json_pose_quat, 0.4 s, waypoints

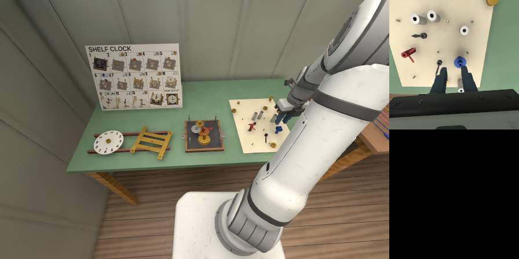R 453 -238 90, 0 0 -100, 16 -99 0, 27. Camera -2 150 625, 60 0 -80, 0 -100 0
{"arm": {"position": [0.453, -0.238, 0.090], "rotation": [0.002, -0.997, -0.080, -0.002], "gripper": 0.027}}

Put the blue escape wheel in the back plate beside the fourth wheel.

{"arm": {"position": [0.454, -0.253, 0.075], "rotation": [-0.002, -0.997, -0.081, 0.001]}}
